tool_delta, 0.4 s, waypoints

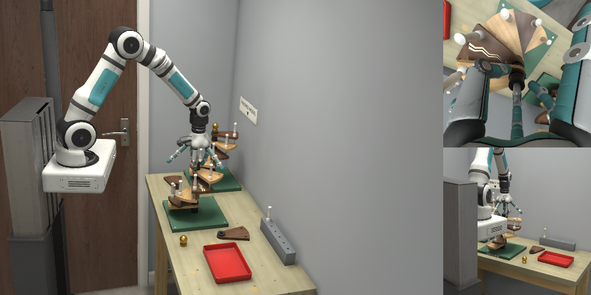R -52 784 1702, 0 100 0, 18 0 98, 43, tips 0 -30 146, 113 -36 129, 17 24 147, -17 24 147, -113 -36 129. Base. Camera 1017, 3 38 92, 100 -7 0

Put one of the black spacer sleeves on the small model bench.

R500500500500500500489t500505500i500500500m497496500r503496500l500500500 B500500500
